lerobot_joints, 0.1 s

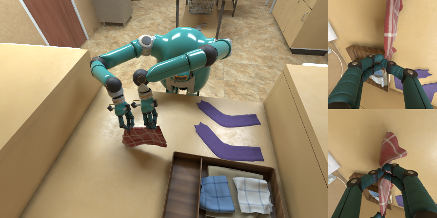R joints 82 66 -50 99 82 -76 -127, 584 -194 155, 38 26 -89, -93 10 -37, 0, tips 0 -4 142, 12 7 144, -12 7 145. L joints 132 16 -100 57 -81 85 -119, 589 -54 217, 39 25 -89, -92 10 -38, 0, tips 0 4 142, 12 -5 144, -12 -6 144. Torso joints 458. Base. Camera 1010 120 878, -62 -17 -77, -22 98 -5
{"right_j1.pos": 81.7, "right_j2.pos": 65.8, "right_j3.pos": -49.6, "right_j4.pos": 98.7, "right_j5.pos": 82.3, "right_j6.pos": -75.9, "right_j7.pos": -127.0, "right_grip.pos": 0, "right_thumb_x.pos": 0.0, "right_thumb_y.pos": -4.4, "right_thumb_z.pos": 141.8, "right_index_x.pos": 11.5, "right_index_y.pos": 6.8, "right_index_z.pos": 144.4, "right_middle_x.pos": -11.5, "right_middle_y.pos": 6.6, "right_middle_z.pos": 144.5, "left_j1.pos": 131.7, "left_j2.pos": 16.3, "left_j3.pos": -100.1, "left_j4.pos": 57.0, "left_j5.pos": -80.9, "left_j6.pos": 84.5, "left_j7.pos": -118.5, "left_grip.pos": 0, "left_thumb_x.pos": 0.0, "left_thumb_y.pos": 4.4, "left_thumb_z.pos": 142.3, "left_index_x.pos": 11.5, "left_index_y.pos": -5.4, "left_index_z.pos": 144.4, "left_middle_x.pos": -11.5, "left_middle_y.pos": -6.0, "left_middle_z.pos": 144.3, "t1.pos": 458.1, "forward.pos": 0.0, "left.pos": 0.0, "turn_left.pos": 0.0}

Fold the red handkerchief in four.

{"right_j1.pos": 80.7, "right_j2.pos": 66.7, "right_j3.pos": -50.1, "right_j4.pos": 104.0, "right_j5.pos": 79.5, "right_j6.pos": -75.7, "right_j7.pos": -122.3, "right_grip.pos": 0, "right_thumb_x.pos": 0.0, "right_thumb_y.pos": 9.6, "right_thumb_z.pos": 133.8, "right_index_x.pos": 11.5, "right_index_y.pos": -6.1, "right_index_z.pos": 138.3, "right_middle_x.pos": -11.5, "right_middle_y.pos": -6.2, "right_middle_z.pos": 138.4, "left_j1.pos": 132.1, "left_j2.pos": 20.5, "left_j3.pos": -100.4, "left_j4.pos": 66.9, "left_j5.pos": -82.0, "left_j6.pos": 82.2, "left_j7.pos": -112.8, "left_grip.pos": 0, "left_thumb_x.pos": 0.0, "left_thumb_y.pos": -10.4, "left_thumb_z.pos": 133.9, "left_index_x.pos": 11.5, "left_index_y.pos": 7.1, "left_index_z.pos": 138.2, "left_middle_x.pos": -11.5, "left_middle_y.pos": 6.8, "left_middle_z.pos": 138.2, "t1.pos": 458.1, "forward.pos": -0.1, "left.pos": 0.1, "turn_left.pos": 0.0}
